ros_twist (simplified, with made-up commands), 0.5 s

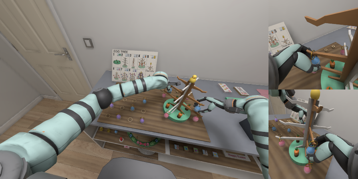R 448 -288 152, -12 50 -86, 97 26 2, 23, tips 12 21 104, 21 57 105, 5 57 105. L 576 -147 151, 0 -48 -87, -100 0 0, 22, tips 13 -21 104, 20 -56 105, 5 -56 105. Base. Head 10 41. Camera 113 12 583, 70 13 -70, 17 -99 -1

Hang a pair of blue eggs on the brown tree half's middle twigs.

right_twist: {linear: {x: 0.001, y: 0.001, z: -0.002}, angular: {x: 0.00, y: 0.00, z: 0.00}}
right_gripper: {position: 0.008}
right_thumb: {thumb_x: 0.002, thumb_y: 0.000, thumb_z: 0.001}
right_index: {index_x: 0.000, index_y: 0.000, index_z: 0.000}
right_middle: {middle_x: 0.000, middle_y: 0.000, middle_z: 0.000}
left_twist: {linear: {x: -0.002, y: -0.002, z: -0.002}, angular: {x: 0.00, y: 0.00, z: 0.00}}
left_gripper: {position: 0.007}
left_thumb: {thumb_x: 0.000, thumb_y: 0.002, thumb_z: 0.001}
left_index: {index_x: 0.000, index_y: 0.000, index_z: 0.000}
left_middle: {middle_x: 0.000, middle_y: -0.002, middle_z: 0.000}
cmd_vel: {linear: {x: 0.000, y: 0.000}, angular: {z: 0.000}}
head: {pan: 0.00, tilt: 0.00}
